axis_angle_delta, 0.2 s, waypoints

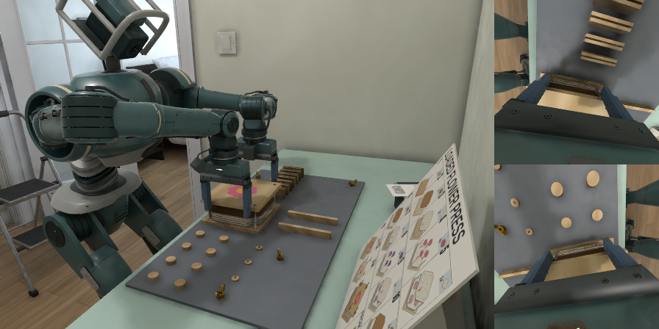R 414 -95 832, 1 -3 -100, -100 0 -1, 96. L 414 85 835, 0 2 -100, 100 0 0, 96. Base. Camera 818 -813 1232, -41 85 -33, 91 42 -4

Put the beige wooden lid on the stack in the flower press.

right position: -0.2 0.6 0.0; rotation: 0.82 0.03 0.58 0.9
left position: -0.1 -0.7 -0.2; rotation: -1.00 -0.06 -0.01 1.4; gripper: 9.6
